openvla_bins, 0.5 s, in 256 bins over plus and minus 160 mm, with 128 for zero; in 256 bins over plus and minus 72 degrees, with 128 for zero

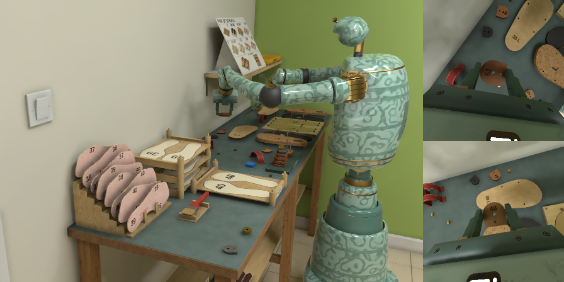R 224 -173 2168, -59 67 45, 38 -27 89, 47. L 59 -136 2031, -4 72 69, 100 1 4, 52. Base. Camera 645, 2 -95 -30

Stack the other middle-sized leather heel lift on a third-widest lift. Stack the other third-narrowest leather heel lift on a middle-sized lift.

128 128 128 128 128 128 86 128 128 129 127 128 127 97 106 138 128
